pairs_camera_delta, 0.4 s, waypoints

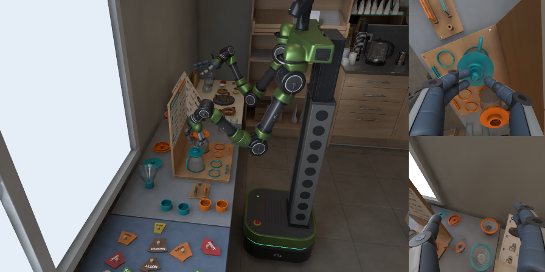R -34 -417 1987, -90 43 -3, -27 -50 82, 126, tips 0 -75 146, 12 74 147, -12 74 147. L -49 40 1665, 1 85 52, -83 -28 48, 25, tips 0 22 145, 12 -21 147, -12 -20 147. Base. Camera 1075, -1 -85 -52

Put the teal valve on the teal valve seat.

R: position x=+0 y=+0 z=+0 rotation rx=-0.1 ry=+0.0 rz=+0.0 thumb thumb_x=+0 thumb_y=+0 thumb_z=+0 | L: position x=+18 y=+3 z=-12 thumb thumb_x=+0 thumb_y=+0 thumb_z=+0 index index_x=+0 index_y=+0 index_z=+0 middle middle_x=+0 middle_y=+0 middle_z=+0 | base forward=+0 left=+0 turn_left=+0.0
